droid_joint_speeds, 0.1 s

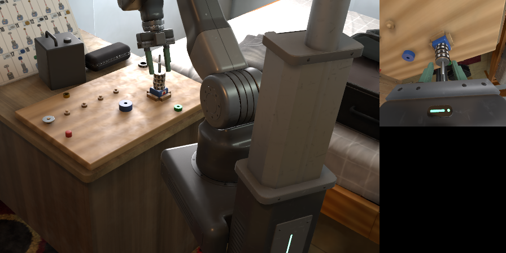R joints -6 56 70 1 79 2, 560 -10 122, -42 -3 -91, 7 -100 0, 46. Torso joints 453. Base. Camera -689 450 797, 75 -35 -55, -38 -92 6

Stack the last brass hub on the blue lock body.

[-0.03, -0.02, -0.11, -0.06, 0.14, -0.12, 0.58, 0.000, 0.000, 0.000, 0.00]
